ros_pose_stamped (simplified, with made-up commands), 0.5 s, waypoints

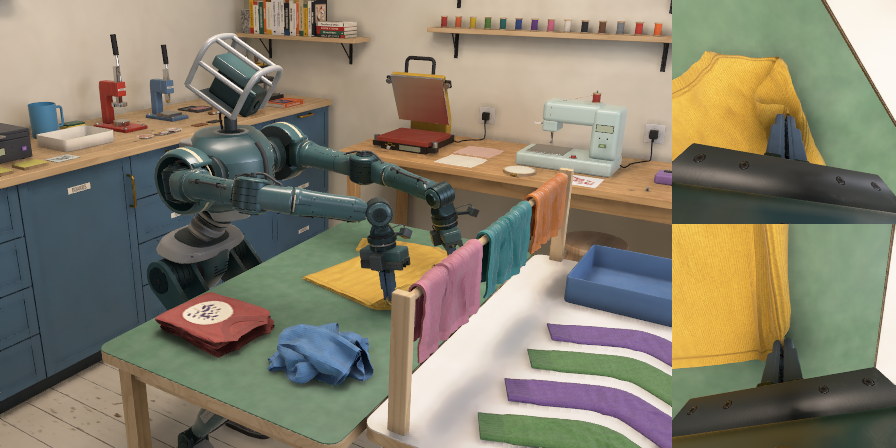R 642 -145 818, 17 0 -98, 98 1 17, 2. L 686 140 804, 20 15 -97, 63 -78 1, 2. Base. Camera 1361 -1491 1534, -51 79 -33, 84 55 0
right_pose: {position: {x: 0.6420, y: -0.1448, z: 0.8184}, orientation: {x: 0.702, y: 0.707, z: 0.063, w: 0.060}}
right_gripper: {position: 0.0025}
left_pose: {position: {x: 0.6861, y: 0.1403, z: 0.8042}, orientation: {x: -0.935, y: -0.332, z: -0.117, w: 0.036}}
left_gripper: {position: 0.0021}
base: {forward: 0.0000, left: 0.0000, turn_left: 0.000}

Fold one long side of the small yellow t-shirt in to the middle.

right_pose: {position: {x: 0.6396, y: -0.1453, z: 0.8288}, orientation: {x: 0.714, y: 0.695, z: 0.062, w: 0.057}}
right_gripper: {position: 0.0006}
left_pose: {position: {x: 0.6850, y: 0.1415, z: 0.8377}, orientation: {x: -0.915, y: -0.384, z: -0.126, w: 0.010}}
left_gripper: {position: 0.0018}
